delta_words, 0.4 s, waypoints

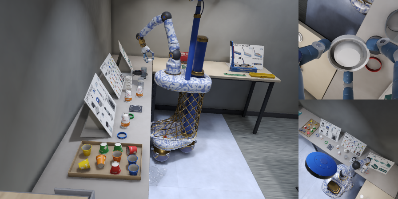R 46 698 2206, 43 90 6, -90 41 14, 65, tips 0 -39 147, 35 20 146, -36 21 146. Base. Camera 877, 3 46 88, 100 -7 0

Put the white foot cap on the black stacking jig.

R right 6 up 23 near 105 tipnear 3 ccw 25 tipright 7 close 15t500503499i497498499m504497499
